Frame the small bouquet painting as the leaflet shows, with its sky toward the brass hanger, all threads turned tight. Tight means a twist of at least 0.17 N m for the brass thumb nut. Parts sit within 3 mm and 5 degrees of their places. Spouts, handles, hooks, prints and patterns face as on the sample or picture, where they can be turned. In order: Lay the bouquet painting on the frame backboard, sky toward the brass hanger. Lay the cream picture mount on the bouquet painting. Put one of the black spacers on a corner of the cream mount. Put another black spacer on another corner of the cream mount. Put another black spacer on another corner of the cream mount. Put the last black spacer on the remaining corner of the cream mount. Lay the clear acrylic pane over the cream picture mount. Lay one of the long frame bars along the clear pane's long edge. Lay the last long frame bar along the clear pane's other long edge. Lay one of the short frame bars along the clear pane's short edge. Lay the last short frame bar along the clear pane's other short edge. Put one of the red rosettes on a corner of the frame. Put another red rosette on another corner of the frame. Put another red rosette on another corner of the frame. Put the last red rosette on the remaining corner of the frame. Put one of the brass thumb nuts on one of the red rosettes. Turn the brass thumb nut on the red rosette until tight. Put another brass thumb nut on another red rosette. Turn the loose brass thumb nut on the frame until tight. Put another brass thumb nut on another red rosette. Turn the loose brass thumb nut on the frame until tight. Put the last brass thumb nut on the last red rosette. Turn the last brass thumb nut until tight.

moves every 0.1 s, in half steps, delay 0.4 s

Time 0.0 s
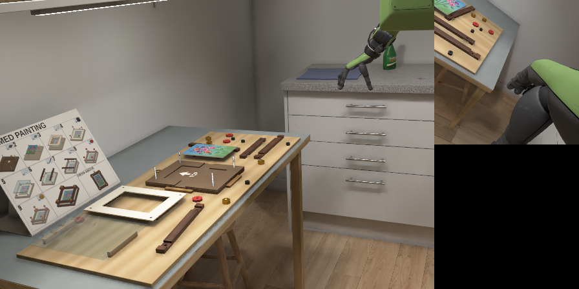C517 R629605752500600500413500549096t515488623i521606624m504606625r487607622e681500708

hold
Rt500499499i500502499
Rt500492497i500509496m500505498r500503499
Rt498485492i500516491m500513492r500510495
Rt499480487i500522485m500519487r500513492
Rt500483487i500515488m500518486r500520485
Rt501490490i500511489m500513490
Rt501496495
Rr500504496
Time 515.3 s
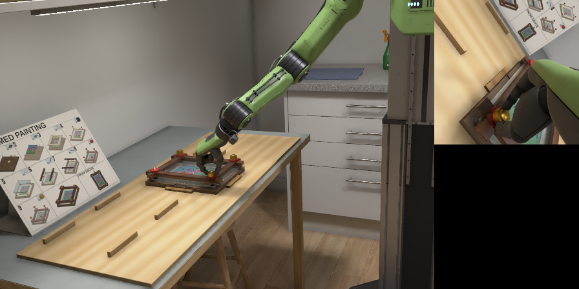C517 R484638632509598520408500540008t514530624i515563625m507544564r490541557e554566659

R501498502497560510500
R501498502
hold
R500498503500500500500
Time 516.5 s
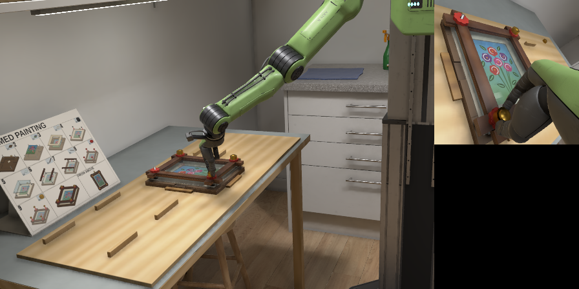C517 R484638632509599504464500593009t515530624i515564625m507545563r490543556e549561643

R504504495517398492500t499500499
R504504495519400496500t500499500m500500502r500500502
R505502494522400499500i500501500m500499506r500499505
R508502494522402503500t500499500
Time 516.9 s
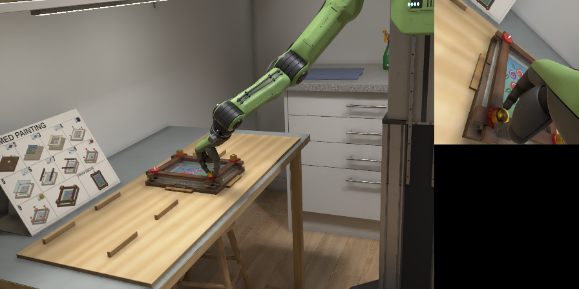C517 R484637632510598517414500551013t515527624i515566625m507545563r490542556e555566660

R509504496522402509500t500499500m500499505r500499505
R510504500521402512500m499500505r500499504
R510504503519402516500m499500505r500500504
R508504504516402521500m500500502r500500503
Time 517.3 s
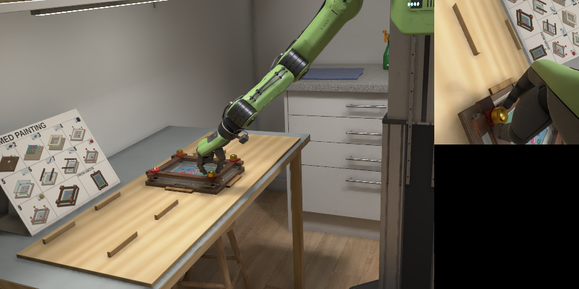C517 R484637632492594534402500478015t515526624i515567625m507544567r490541559e558564675

R508506504514406525500m500500502
R508506507510410530500
R507506510503416535500
R506504511500428537500
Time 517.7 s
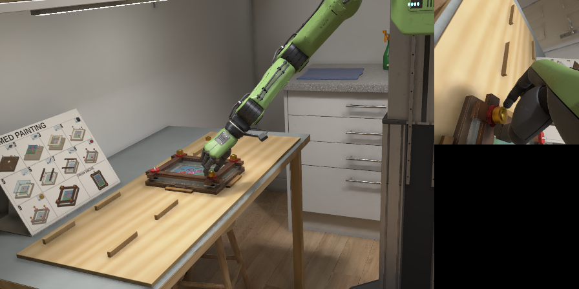C517 R485638632457585530443500418015t514526624i515568625m506543573r490540565e559558688

R505500506498456527500i500501500
R503498500
hold
hold
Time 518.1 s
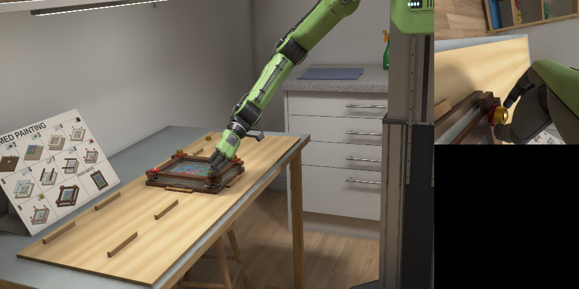C517 R485639632429570497504500400015t514526624i515568625m506543574r490540566e560556692

Rt501503500i500496500
Rt501504500i500495500
R500500500502502499500
R499500498500506497500t500503500i500495500
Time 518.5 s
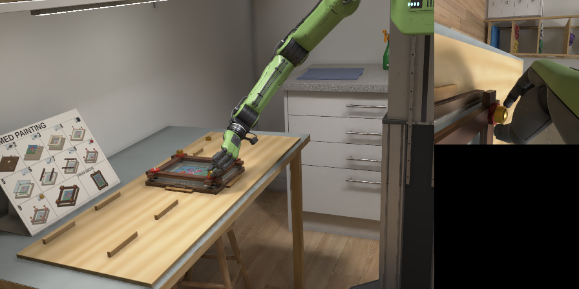C517 R485638632424564487517500401016t514526624i515569625m506543574r490540566e560557692

R498498497502518489500i500496499
R498496494502534479500t500508498i501490497m500500498r500500498
R494496492499560468500t501515496i502484495m500500497r500500497
R493494490494586465500t502516495i502484495m500500497
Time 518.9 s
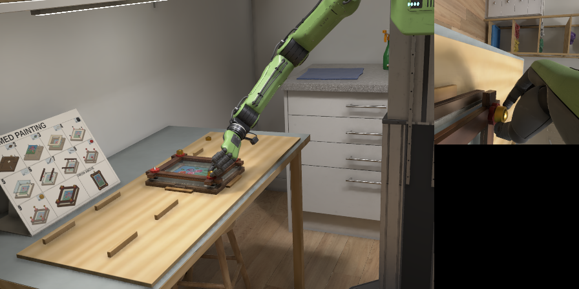C517 R485638632425565488515500401011t515528624i515566626m506543574r490540566e560556692

R493494490488600467500t503517495i503484495m500500497r500500497
R494494495484606472500m500500497r500500497
R492494496480610477500t503517495m500500497
R490496497478612481500m500500497r500500497
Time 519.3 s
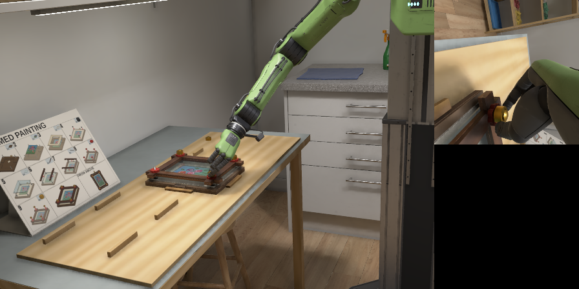C517 R485638632442580516473500404009t514529624i515563625m506543571r490540563e559556691

R492496499476610488500
R494496502475610494500t504517495m500500497r500501497
R494496505474610499500
R495496504477612502500
